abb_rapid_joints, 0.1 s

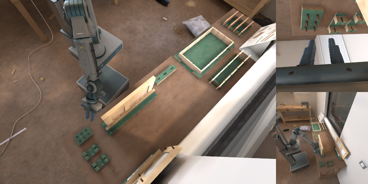R joints 42 23 0 112 -65 22 -79, 445 -441 165, 19 -62 -77, 98 13 13, 25. Torso joints 471. Base. Camera 755 -457 1041, -19 34 -92, 81 59 5
MoveAbsJ [41.5,23.0,0.0,111.8,-65.3,21.9,-79.1], vmax, fine, tool0;
g_MoveTo 25.3;
Set_torso [471.1];
Set_base [0.0,0.0,0.0];

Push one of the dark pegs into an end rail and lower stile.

MoveAbsJ [37.0,30.3,-8.1,110.4,-80.2,18.9,-65.4], vmax, fine, tool0;
g_MoveTo 21.3;
